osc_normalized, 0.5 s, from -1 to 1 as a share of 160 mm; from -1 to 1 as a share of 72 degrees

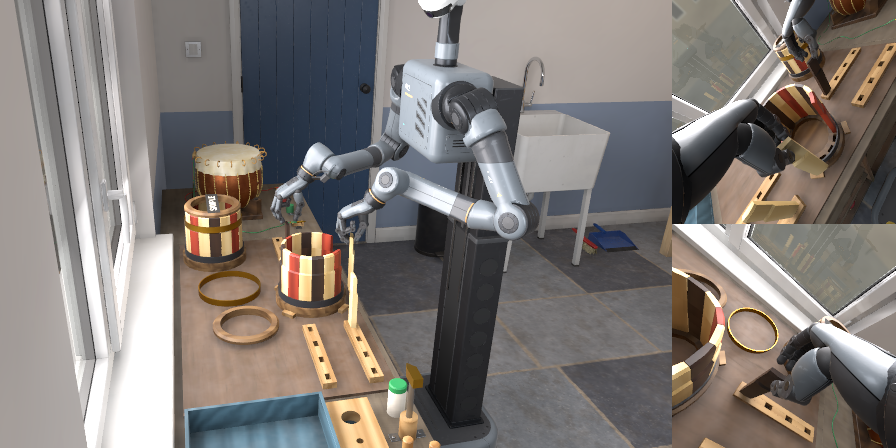R 459 -185 207, 0 1 -100, 100 1 0, 26, tips 17 25 123, 25 68 124, 6 68 125, -13 40 66. L 320 61 234, 2 0 -100, -89 45 -2, 5, tips 17 -34 123, 25 -58 123, 6 -55 125, -13 -42 57. Base. Camera 794 1618 980, -24 -89 -40, -97 25 3

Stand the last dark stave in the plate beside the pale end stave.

[0.013, -0.017, -0.014, 0.001, -0.001, -0.016, 0.45, 0.000, 0.000, 0.000, 0.000, 0.000, 0.000, 0.000, 0.000, 0.000, 0.000, 0.000, 0.000, 0.130, -0.173, 0.002, -0.005, -0.002, -0.023, 1.00, -0.003, 0.003, 0.006, -0.002, 0.007, -0.002, 0.000, 0.000, 0.000, -0.001, -0.008, -0.006, 0.000, 0.000, 0.000]
